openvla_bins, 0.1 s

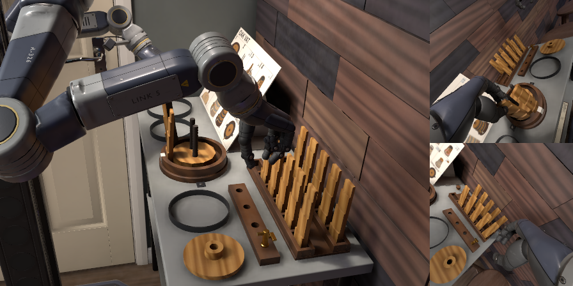R 82 28 818, -3 87 50, 84 -25 48, 26, tips 15 26 124, 24 67 125, 6 67 125, -10 40 66, -21 39 59. L -134 -132 1253, 14 89 42, -91 -6 42, 4, tips 14 -35 124, 24 -54 126, 6 -55 125, -10 -43 56, -22 -41 51. Base. Camera 703, 3 -87 -50

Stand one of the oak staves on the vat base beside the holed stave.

128 128 128 128 128 128 68 128 128 128 128 128 128 128 128 128 128 128 128 128 128 128 128 130 127 128 123 125 0 128 128 128 128 128 128 128 128 128 128 128 128 128 128 128 128 128 128
